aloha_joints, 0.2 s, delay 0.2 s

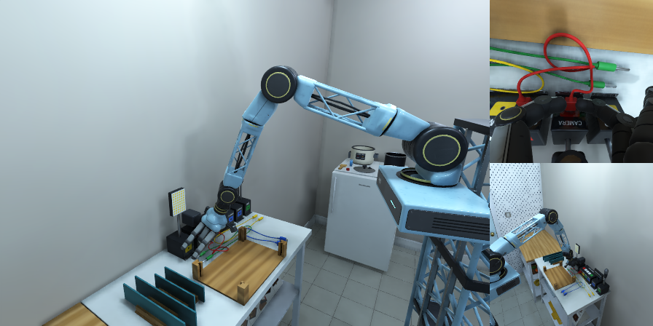R joints -1 64 -4 96 -16 -3 -59, 835 -30 42, 39 -4 -92, 23 97 5, 14, tips 0 -20 157, 30 126 156, 0 17 159, -30 125 157. Torso joints 757. Camera 382 920 710, 27 -92 -28, -96 -28 1
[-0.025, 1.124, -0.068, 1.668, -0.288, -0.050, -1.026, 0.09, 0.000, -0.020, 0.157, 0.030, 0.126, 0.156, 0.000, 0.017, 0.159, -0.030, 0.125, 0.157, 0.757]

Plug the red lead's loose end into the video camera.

[-0.018, 1.125, -0.065, 1.661, -0.289, -0.043, -1.026, 0.00, 0.000, 0.000, 0.145, 0.030, 0.126, 0.156, 0.000, -0.015, 0.138, -0.030, 0.127, 0.155, 0.757]
